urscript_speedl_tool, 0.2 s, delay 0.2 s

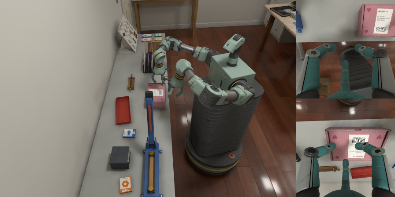R 24 1021 1250, 0 100 0, -55 0 -83, 55, tips 0 -36 147, 31 18 147, -31 18 147. L 99 941 1006, -28 96 2, -44 -14 89, 55, tips 0 35 146, 31 -18 147, -30 -18 147. Base. Camera 1175, -5 69 72, 100 7 0

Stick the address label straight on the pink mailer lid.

speedl(in_tool([-0.058, -0.098, -0.076, 0.00, 0.00, 0.00]), a=5) # right
rq_move(133) # right
set_thumb([0.000, -0.013, 0.000]) # right
set_index([0.010, 0.006, 0.000]) # right
set_middle([-0.012, 0.007, 0.000]) # right
speedl(in_tool([0.000, 0.000, 0.000, 0.00, 0.00, 0.00]), a=5) # left
rq_move(157) # left
set_thumb([0.000, 0.000, 0.000]) # left
set_index([0.000, 0.000, 0.000]) # left
set_middle([0.000, 0.000, 0.000]) # left
set_base([0.000, 0.000, 0.00])
